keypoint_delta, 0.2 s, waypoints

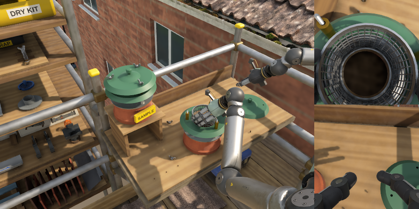R 432 779 1123, -48 70 52, 74 0 67, 27, tips 0 -23 145, 23 103 129, 0 22 147, -23 102 129. L 217 842 938, -39 82 42, 74 0 68, 120, tips 0 71 145, 23 -67 147, 0 -67 146, -23 -64 147. Base. Camera 1052, -2 63 77, 100 4 0

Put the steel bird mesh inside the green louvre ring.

R500500500496500497503500503t500499500i500501499m500500500r500501500 L500501500496500497503500504t500500500m500501500 B500500500
